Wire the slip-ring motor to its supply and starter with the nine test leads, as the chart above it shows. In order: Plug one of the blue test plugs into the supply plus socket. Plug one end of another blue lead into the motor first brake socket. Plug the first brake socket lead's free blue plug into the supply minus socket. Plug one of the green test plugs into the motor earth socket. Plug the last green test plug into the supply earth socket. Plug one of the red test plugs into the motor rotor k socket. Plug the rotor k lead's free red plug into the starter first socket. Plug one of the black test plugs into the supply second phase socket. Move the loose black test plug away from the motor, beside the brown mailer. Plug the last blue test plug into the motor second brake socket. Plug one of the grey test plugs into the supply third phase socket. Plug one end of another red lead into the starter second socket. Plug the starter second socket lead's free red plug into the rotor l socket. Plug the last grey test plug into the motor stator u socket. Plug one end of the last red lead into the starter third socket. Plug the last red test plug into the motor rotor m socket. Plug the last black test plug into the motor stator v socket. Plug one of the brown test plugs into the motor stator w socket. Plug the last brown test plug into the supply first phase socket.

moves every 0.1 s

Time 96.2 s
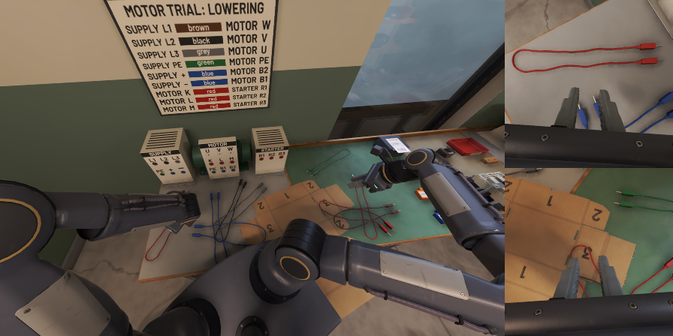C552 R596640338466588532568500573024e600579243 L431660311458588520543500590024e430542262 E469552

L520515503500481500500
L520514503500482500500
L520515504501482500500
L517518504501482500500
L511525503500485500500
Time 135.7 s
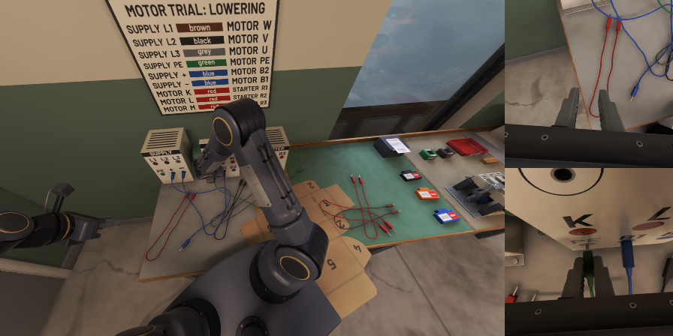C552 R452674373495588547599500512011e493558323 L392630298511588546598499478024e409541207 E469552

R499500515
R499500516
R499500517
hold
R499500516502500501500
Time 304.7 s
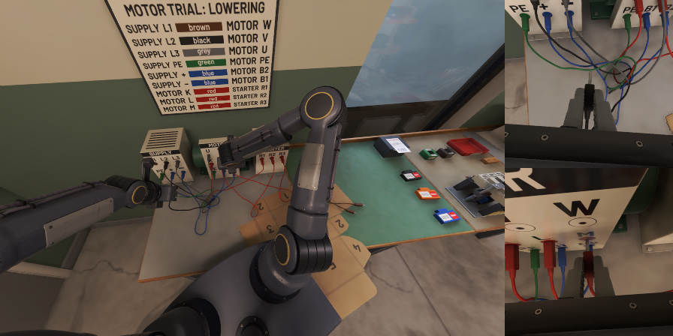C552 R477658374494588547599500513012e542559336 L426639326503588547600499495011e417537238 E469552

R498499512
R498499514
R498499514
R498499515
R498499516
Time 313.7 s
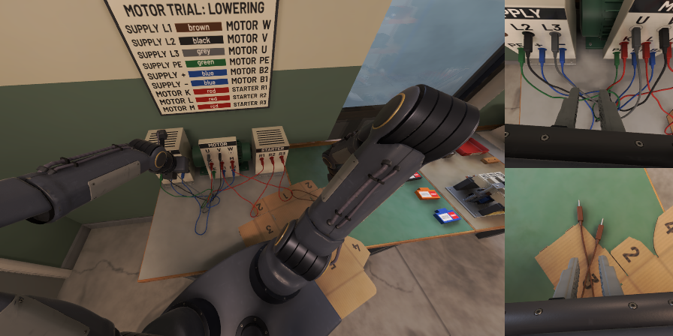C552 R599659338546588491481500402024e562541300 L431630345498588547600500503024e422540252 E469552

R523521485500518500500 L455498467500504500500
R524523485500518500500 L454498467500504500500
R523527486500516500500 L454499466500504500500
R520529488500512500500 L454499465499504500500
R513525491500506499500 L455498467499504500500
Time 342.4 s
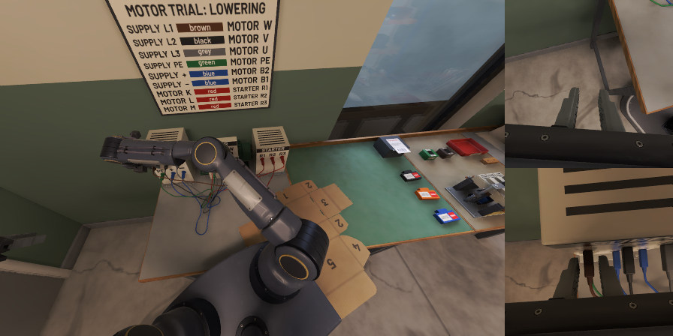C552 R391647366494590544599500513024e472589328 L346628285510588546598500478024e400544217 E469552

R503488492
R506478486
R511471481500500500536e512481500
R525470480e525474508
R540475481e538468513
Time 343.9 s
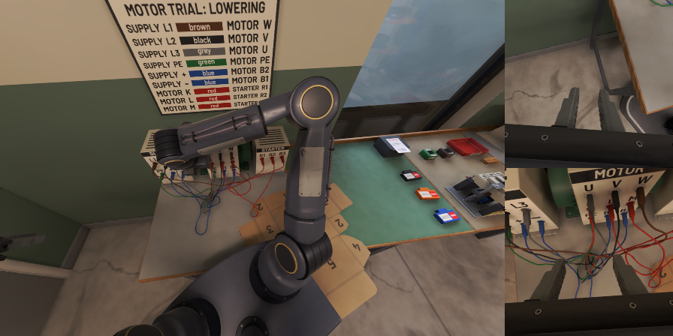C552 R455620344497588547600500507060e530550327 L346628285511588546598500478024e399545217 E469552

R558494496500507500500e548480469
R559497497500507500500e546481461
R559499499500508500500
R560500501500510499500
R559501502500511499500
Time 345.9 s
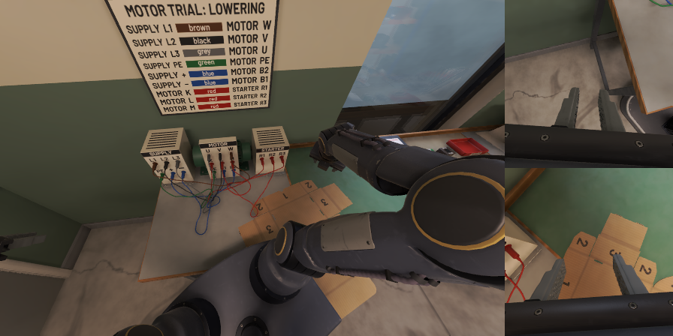C552 R570625349528589537580501440060e549534259 L346628285510588546598500478024e399545218 E469552

R509500500
hold
hold
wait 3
R500500500
hold
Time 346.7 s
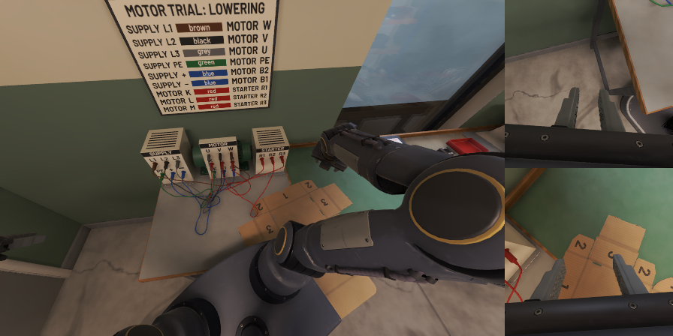C552 R571625349528588538579501439060e548534260 L346628285510588546598500478024e399545218 E469552

R500500500
hold
hold
hold
hold
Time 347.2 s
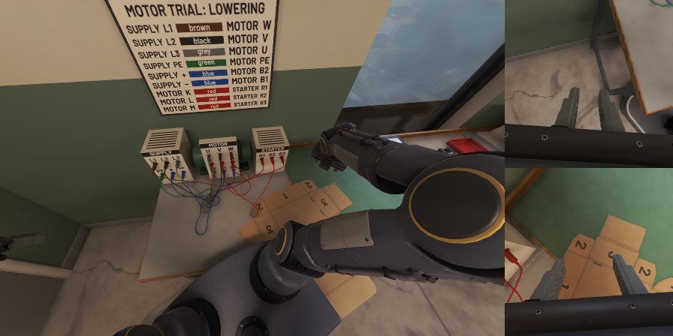C552 R571625350528588538579501439060e548534260 L346628285510588546598500478024e399545218 E469552

hold
hold
hold
hold
hold
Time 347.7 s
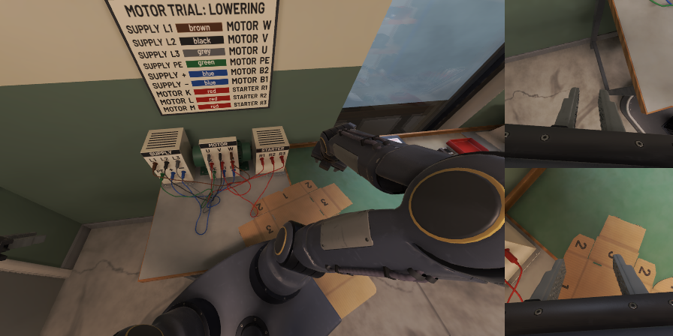C552 R570625350528588538579501439060e548534260 L346628285510588546598500478024e399545218 E469552

done
